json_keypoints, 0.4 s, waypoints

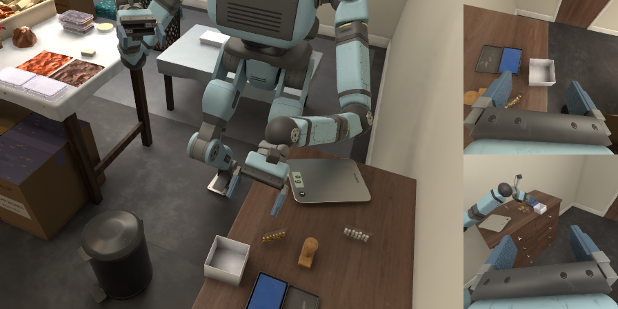R 533 -181 316, 67 71 -22, 74 -66 10, 94. L 813 253 155, 83 -6 -55, -6 -100 2, 94. Camera 1296 368 771, -68 -24 -69, -38 92 5
{"right": {"points": [453.1, -265.7, 342.5, 491.1, -142.6, 309.9, 575.4, -218.4, 321.6]}, "left": {"points": [713.7, 260.3, 221.9, 809.8, 196.0, 156.6, 816.7, 309.7, 154.1]}}

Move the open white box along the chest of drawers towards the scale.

{"right": {"points": [453.4, -266.3, 342.2, 491.3, -143.2, 309.7, 575.8, -218.9, 321.3]}, "left": {"points": [808.5, 225.3, 159.3, 899.2, 175.2, 76.0, 890.4, 288.9, 76.1]}}
